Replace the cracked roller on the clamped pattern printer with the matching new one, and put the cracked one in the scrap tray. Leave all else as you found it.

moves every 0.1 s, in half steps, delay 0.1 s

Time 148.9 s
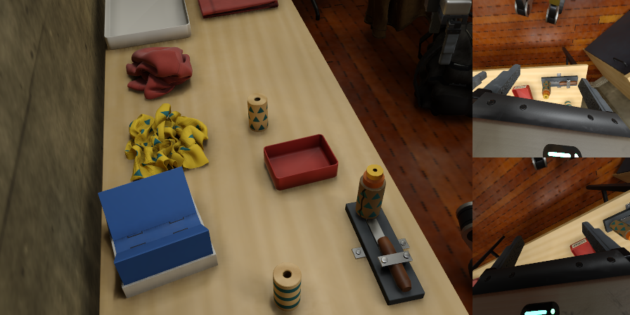C545 R600649472500600500489500401110e636604534 L615627408500600500490500401110e642587343

hold
B501500504
B505500514
B510500527
B515501540
R498500498 B518501551
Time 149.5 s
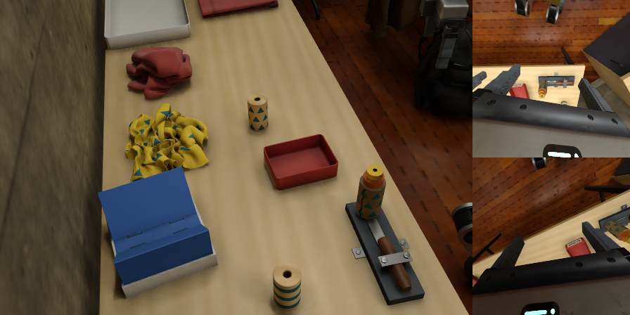C545 R596649467500600500495500400110e630604531 L614627404500600500495500400110e644587341

L500500498 B522501561
R500500498 B524501568
L500500498 B526502572
B526502574
B526502573
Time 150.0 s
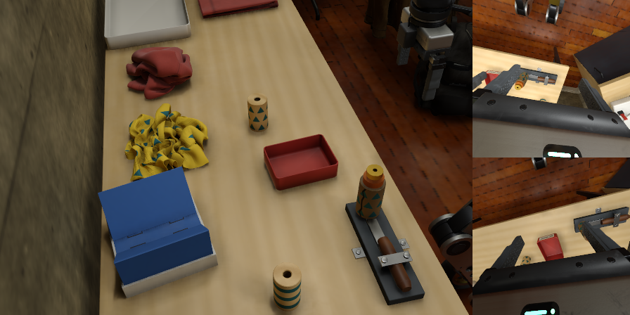C545 R579649441500600500519500402110e598604513 L612627385500600500520500402110e656587332

B524502569
B522501563
B519501555
B516501545
B512500533
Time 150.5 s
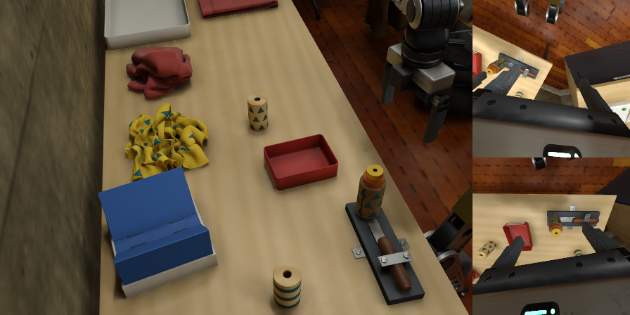C545 R569649413500600500542500409110e569604486 L615627366500600500543500410110e671587325

L500500502 B507500519
R500500504
L500500502
hold
hold
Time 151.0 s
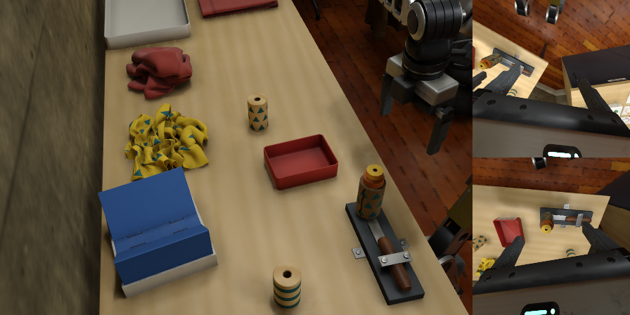C545 R568649407500600500547500412110e563604478 L616627363500600500547500412110e675587324

hold
hold
R500502500500514500460
R498502500500530500500
R496504500500554500500
R492508501500578500500
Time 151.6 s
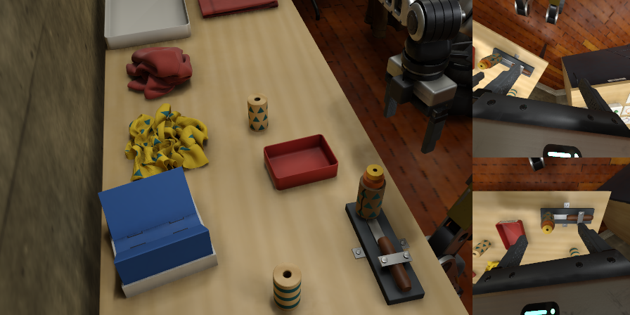C545 R568649407500600500532500405070e563604478 L616627363500600500547500412110e675587324

R492510501500594500500e511482505
R492510501500604500500e513478507
R492508501500608500500e513480505
R492508501500608500500e513482505
R492510501498608500500e512482503
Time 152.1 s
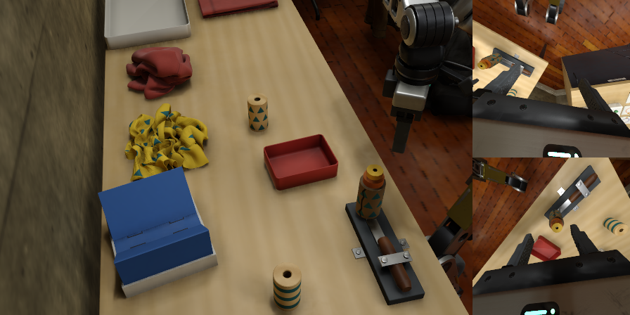C545 R566651407500600500452500412070e566600479 L616627363500600500547500412110e675587324

R492510501500608500500e512480503
R492510501500608500500e514480499
R490510501500608500500e516480498
R492510503500608500500e516480498
R492508501500610500500e518478496
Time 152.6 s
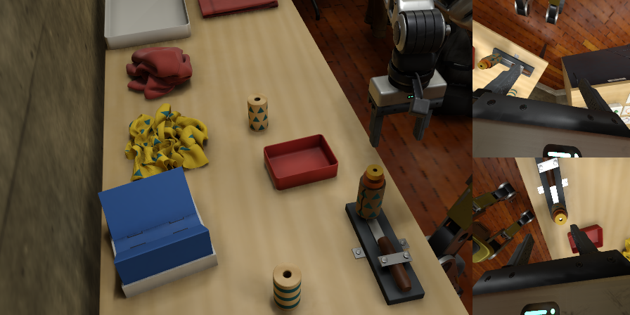C545 R564654408500600500400500495070e569595479 L616627363500600500547500412110e675588324

R492508501500608500500e518478494
R490510501500608500500e519478492
R490510501500608500500
R492508501500608500500e508490495
R492508501500608500500e496502500
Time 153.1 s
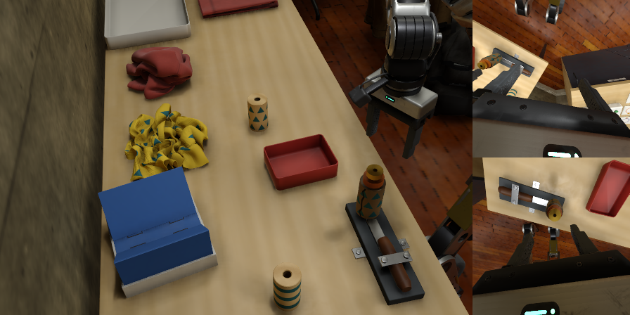C545 R561657408500600500444500583070e574589478 L616627363500600500547500412110e675588324

R490510503500610500500e494506501
R492510501500610500500e494508501
R492510501500608500500e494508501
R492510501500606500500e494506501
R492512501500602500500e492508501
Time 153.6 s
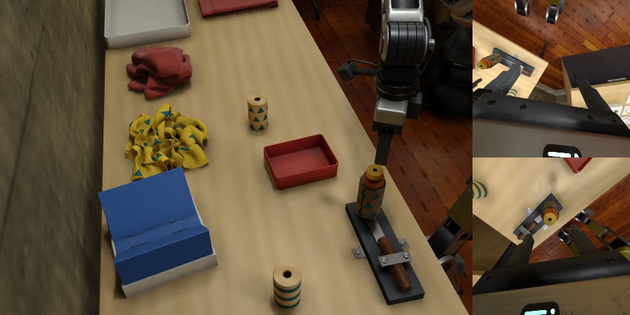C545 R559660408500600500551500586070e573590477 L616627363500600500547500412110e675587324

R494518501500586500500
R494522501500566500500
R496518500500540500500
R500514500500518500500
R500508500500506500500
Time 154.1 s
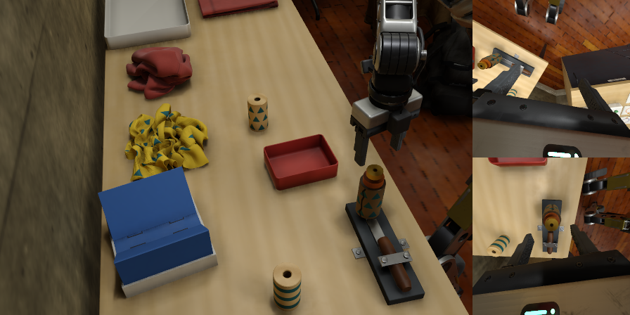C545 R557664408500600500591500542070e573590476 L616627363500600500547500412110e675587324

hold
hold
R502510502500498500478
R502520502500496500500
R500530500500496500500
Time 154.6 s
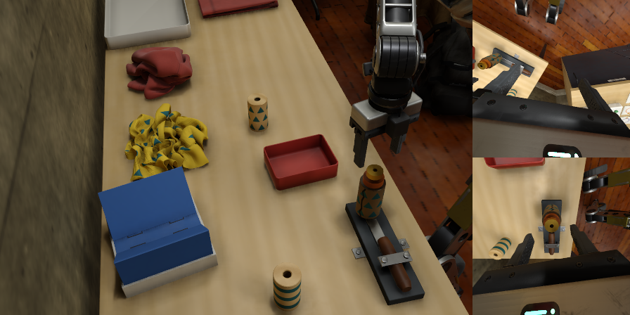C545 R557666409500600500591500540048e572591476 L616627363500600500547500412110e675587324

R500538498500496500500
R500540500
R500536500500498500500
R500526500
R500516500
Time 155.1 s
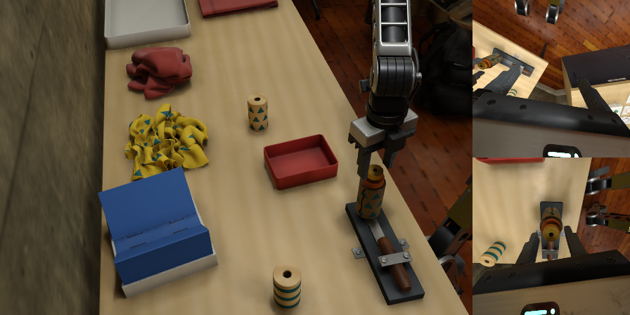C545 R557675408500600500590500543048e570594474 L616627363500600500547500412110e675587324

hold
hold
hold
R500500500500500500460
R500500500500500500460
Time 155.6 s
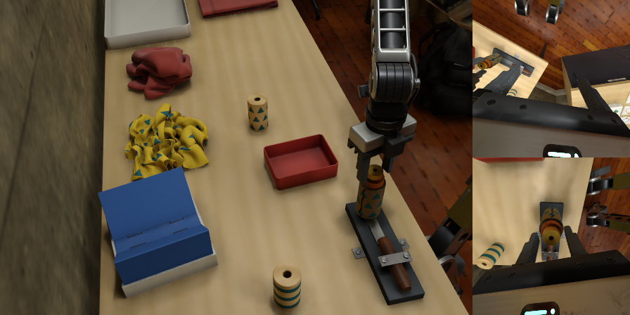C545 R557677408500600500590500543045e569594474 L616627363500600500547500412110e675587324

R500500500500500500470
hold
R500500500500476500500
R502500500500434500500e477532516
R500500500500404500500
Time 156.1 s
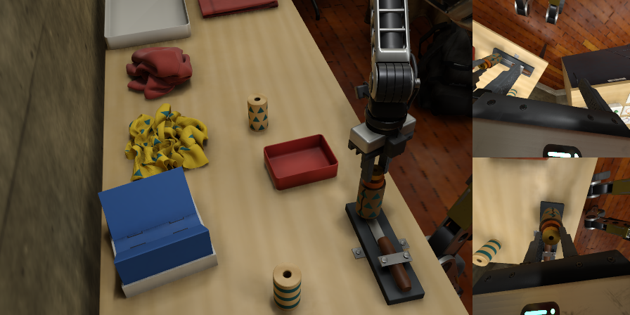C545 R557677408500600500583500555030e569595474 L616627363500600500547500412110e675587324

R500500500500394500500
R500498500500392500500
R500498500500392500500
R502498500500394500500
R502498500500394500500
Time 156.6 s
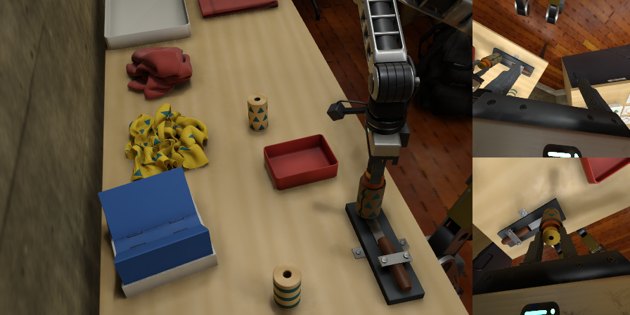C545 R557677408500600500499500600030e563604478 L616627363500600500547500412110e675587324

R502498500500392500500e492516505
R500498502500392500500
R500498502500394500500
R500498502500394500500
R500498502500392500500
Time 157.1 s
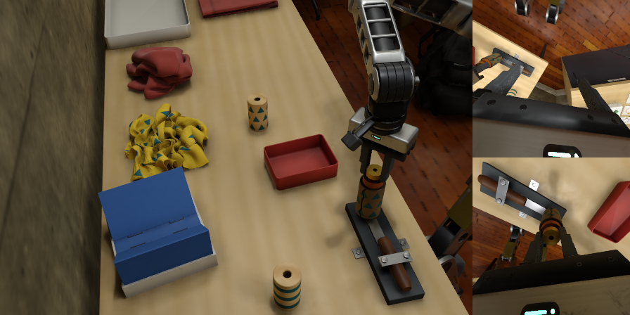C545 R557677408500600500415500553030e560610479 L616627363500600500547500412110e675587324

R500498502500392500500e496510500
R500498502500394500500
R500498502500394500500
R500496502500394500500
R500496502500392500500
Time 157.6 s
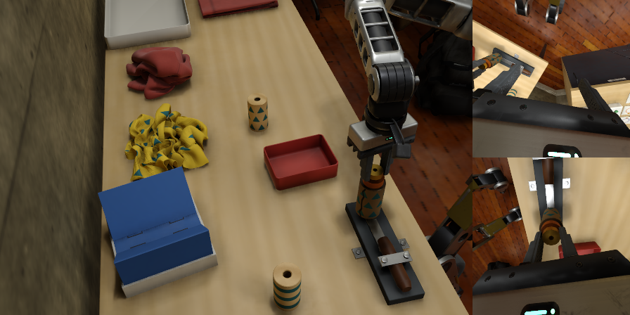C545 R557677408500600500414500448030e558615480 L616627363500600500547500412110e675587324

R500496502500392500500e496510502
R500496502500394500500
R500496502500394500500
R500496500500392500500
R500496500500392500500e498508502
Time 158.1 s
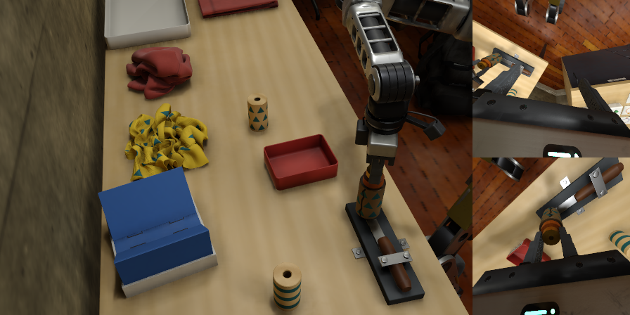C545 R557677408500600500488500401030e557618480 L616627363500600500547500412110e675587324

R500496500498394500500
R500496500498394500500
R500496500500392500500
R500496500500416500500e500500500
R500496500498460500500
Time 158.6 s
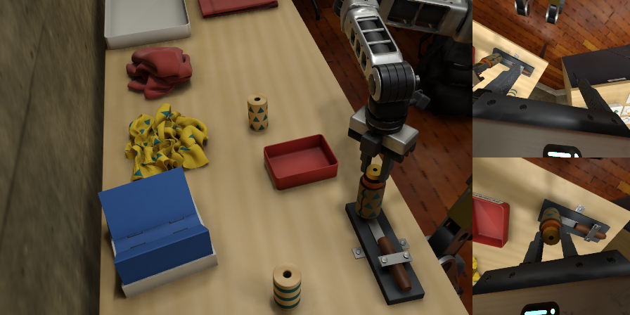C545 R557677408500600500580500440030e556622480 L616627363500600500547500412110e675587324

hold
hold
R500496500500500500512
hold
hold
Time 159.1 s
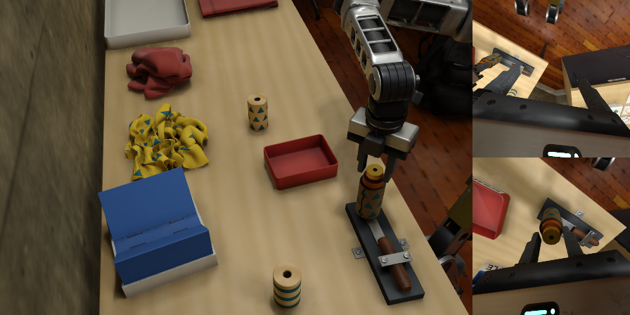C545 R557676408500600500582500443042e556621480 L616627363500600500547500412110e675587324

hold
R500502500500508500500
R500500500500544500500
R500500500500584500500
R502500500500604500500
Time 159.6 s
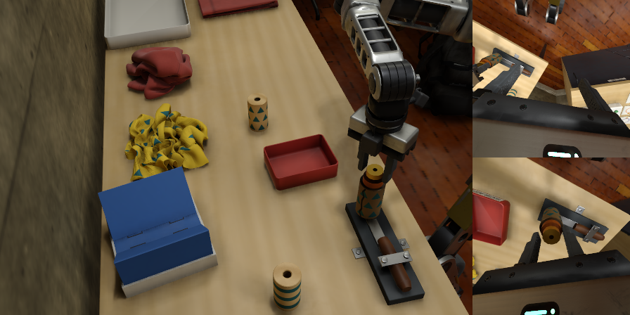C545 R557676408500600500567500426042e557621480 L616627363500600500547500412110e675587324

R502500500500606500500
R500502500500606500500e504484502
R500502500500608500500
R500500500498608500500
R500500500498606500500
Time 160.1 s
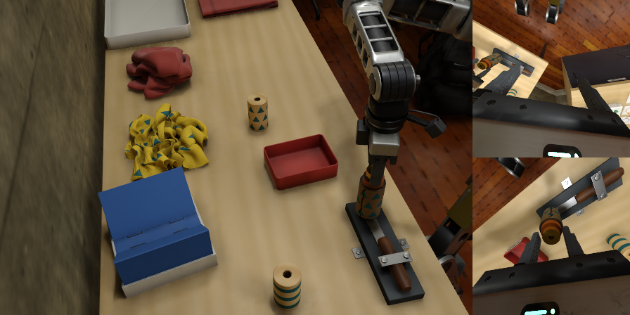C545 R558677408500600500464500407042e557618480 L616627363500600500547500412110e675587324

R500500500500606500500e506482499
R500500500500608500500
R500500500500608500500
R500500500500606498500
R500500500500606500500e506484497
